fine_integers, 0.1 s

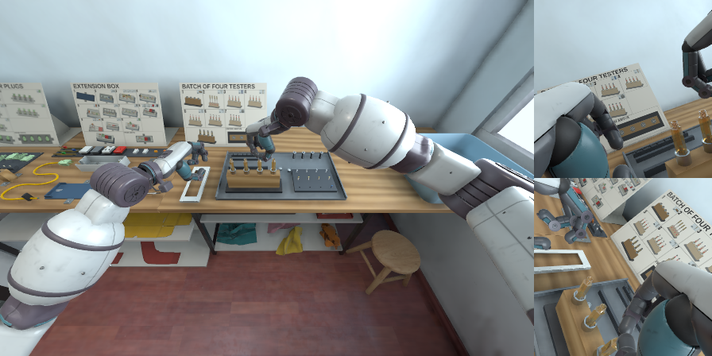R 723 24 158, 1 1 -100, 77 64 1, 0, tips 24 48 134, 28 67 136, 9 54 84. L 703 218 134, 45 -40 -80, -85 7 -51, 10, tips 24 -36 133, 26 -80 135, 9 -54 92. Base. Head 0 45. Camera 231 0 546, 71 0 -71, 0 -100 0
72250,2418,15750,13272,28459,224,0,2407,4832,13377,2817,6684,13611,871,5412,8382,70272,21829,13414,-18475,22238,-9493,1045,2381,-3626,13317,2646,-8001,13515,873,-5419,9243,0,0,0,2,7857

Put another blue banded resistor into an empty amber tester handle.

72261,2414,15463,13277,28453,220,0,2437,5150,13218,2868,6312,13427,869,5409,8440,70293,21826,13396,-18475,22236,-9493,1043,2388,-3583,13320,2647,-8005,13511,801,-5400,9198,9,4,-4,-2,7856
